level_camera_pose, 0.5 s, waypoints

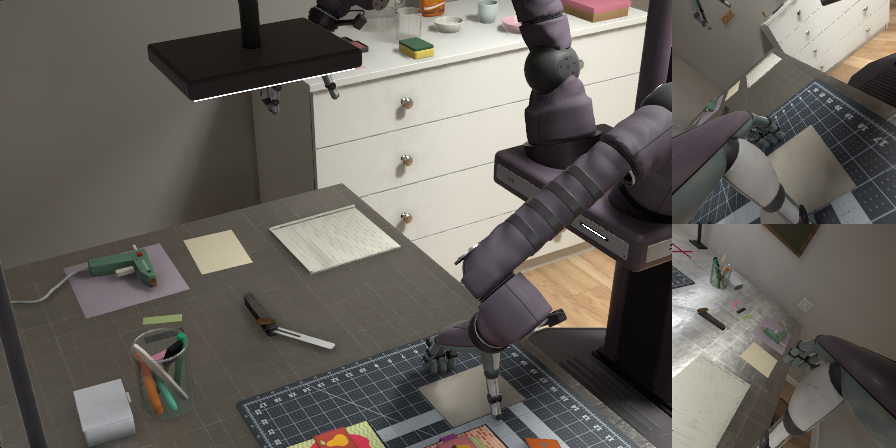R -85 646 1678, 0 100 0, -89 0 -45, 114, tips 15 -24 137, 21 109 141, 4 109 141, -13 110 136, -28 111 118. L 181 908 1093, -1 100 1, 45 2 -89, 114, tips 15 24 137, 21 -109 141, 4 -109 140, -13 -110 136, -28 -111 118. Camera 923, -2 49 87, 100 4 0
R479662670500600500411500455114t500500500i500500500m500500500r500500500l500500500 L545727523499600501545502411114t500500500i500500500m500500500r500500500l500500500

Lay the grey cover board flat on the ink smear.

L545728523499600501545501411075t500481502i500524500m500523500r500525500l501522502
